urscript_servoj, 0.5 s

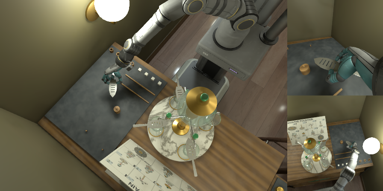R joints 48 58 10 80 92 13 -65, 571 -323 105, 45 36 -82, 59 -81 -3, 21, tips 14 15 91, 14 60 92, 5 37 57. Torso joints 587. Base. Camera 798 43 1044, -27 -21 -94, -60 80 0
servoj([0.8382, 1.0079, 0.1729, 1.4026, 1.5972, 0.2354, -1.1423])
rq_move(188)
set_thumb([0.014, 0.015, 0.091])
set_index([0.014, 0.060, 0.092])
set_middle([0.005, 0.037, 0.057])
set_torso([0.587])
set_base([0.000, 0.000, 0.0000])

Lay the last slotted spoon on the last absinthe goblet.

servoj([0.3641, 0.5358, -0.0851, 1.8050, 2.0216, -0.0575, -1.0207])
rq_move(198)
set_thumb([0.014, 0.016, 0.090])
set_index([0.014, 0.056, 0.091])
